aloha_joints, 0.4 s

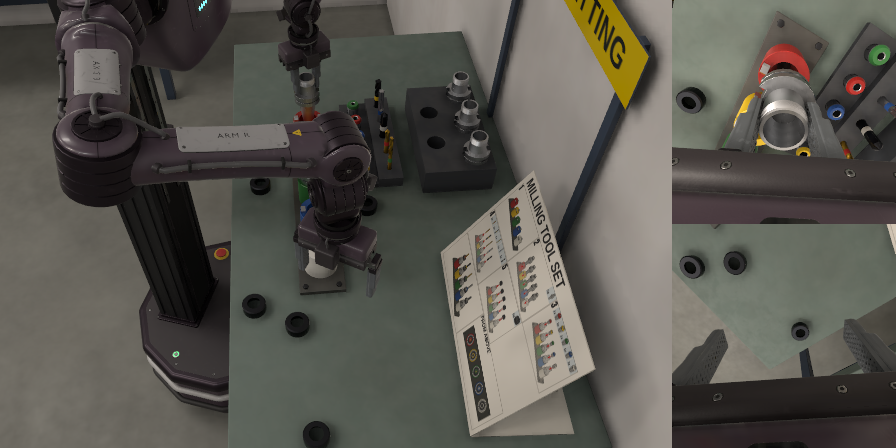R joints 97 67 -107 100 -79 1 45, 454 -358 311, -1 0 -100, 98 -20 -1, 110. L joints 77 69 -125 134 -56 -35 99, 227 238 190, 0 0 -100, 74 68 0, 39. Torso joints 922. Base. Camera 605 -936 1174, -16 61 -78, 97 25 -1
[1.352, 1.197, -2.179, 2.347, -0.978, -0.602, 1.731, 0.36, 1.688, 1.164, -1.873, 1.750, -1.376, 0.012, 0.783, 1.00, 0.922, 0.000, 0.000, 0.000]

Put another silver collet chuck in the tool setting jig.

[1.171, 1.150, -2.120, 2.221, -0.849, -0.647, 1.611, 0.26, 1.685, 1.166, -1.875, 1.751, -1.373, 0.011, 0.782, 1.00, 0.923, 0.000, 0.000, 0.000]
